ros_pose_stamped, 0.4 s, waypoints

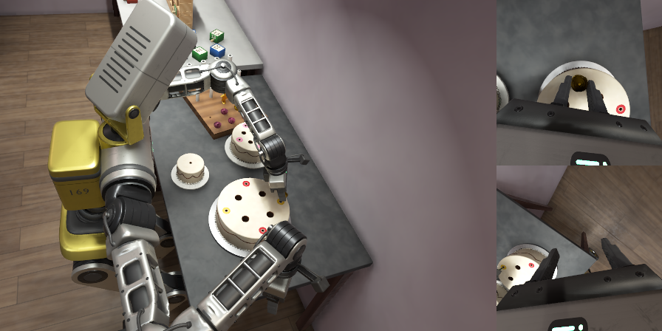R 360 -403 269, 12 -8 -99, -57 -82 0, 80. L 510 -49 141, 32 -12 -94, -34 -94 0, 29. Base. Camera 105 -681 1062, 26 62 -74, 96 -23 14
right_pose: {position: {x: 0.3598, y: -0.4035, z: 0.2689}, orientation: {x: 0.951, y: -0.300, z: 0.067, w: 0.019}}
right_gripper: {position: 0.0800}
left_pose: {position: {x: 0.5100, y: -0.0490, z: 0.1410}, orientation: {x: 0.970, y: -0.172, z: 0.171, w: 0.032}}
left_gripper: {position: 0.0291}
base: {forward: 0.0000, left: 0.0000, turn_left: 0.000}

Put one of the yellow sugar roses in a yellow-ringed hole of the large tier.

right_pose: {position: {x: 0.3601, y: -0.4042, z: 0.2698}, orientation: {x: 0.952, y: -0.299, z: 0.063, w: 0.020}}
left_pose: {position: {x: 0.5100, y: -0.0490, z: 0.1190}, orientation: {x: 0.970, y: -0.172, z: 0.171, w: 0.031}}
left_gripper: {position: 0.0268}
base: {forward: -0.0003, left: 0.0000, turn_left: 0.000}
